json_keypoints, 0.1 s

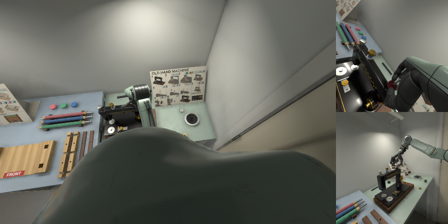R 579 16 261, -1 4 -100, 97 23 0, 12, tips 22 34 129, 23 77 131, 8 54 76, -13 52 67. Base. Camera 90 -23 982, 43 -17 -89, -36 -93 0
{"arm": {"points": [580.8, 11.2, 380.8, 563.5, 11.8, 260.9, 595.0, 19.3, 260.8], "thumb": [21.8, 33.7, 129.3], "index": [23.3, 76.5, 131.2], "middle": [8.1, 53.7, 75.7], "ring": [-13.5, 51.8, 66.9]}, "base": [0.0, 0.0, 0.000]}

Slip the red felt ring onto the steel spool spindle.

{"arm": {"points": [580.7, 11.2, 375.6, 569.6, 13.2, 255.7, 589.0, 17.9, 255.6], "thumb": [21.6, 40.7, 126.2], "index": [24.6, 67.7, 127.0], "middle": [8.0, 53.8, 75.6], "ring": [-13.4, 51.8, 66.8]}, "base": [0.1, 0.0, 0.000]}
